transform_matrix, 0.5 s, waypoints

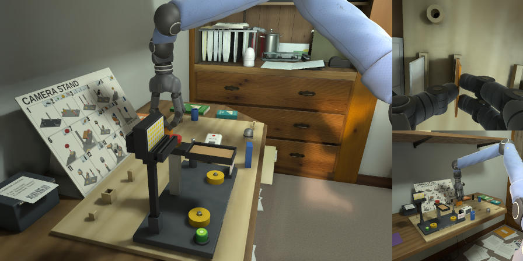R 472 -836 94, -4 3 -100, -66 75 5, 0, tips 0 -10 176, 15 10 177, -15 10 178. Base. Camera 913 -4 461, -51 -77 -39, -83 56 0
matrix: -0.751 -0.660 -0.036 0.472 -0.661 0.750 0.032 -0.836 0.006 0.048 -0.999 0.094; gripper: 0.000; thumb: 0.000 -0.010 0.176; index: 0.015 0.010 0.177; middle: -0.015 0.010 0.178
base: 0.000 0.000 0.000

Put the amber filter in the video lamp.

matrix: -0.756 -0.654 -0.029 0.516 -0.654 0.756 0.034 -0.692 -0.001 0.044 -0.999 0.205; thumb: 0.000 0.003 0.170; index: 0.015 0.001 0.174; middle: -0.015 -0.001 0.173
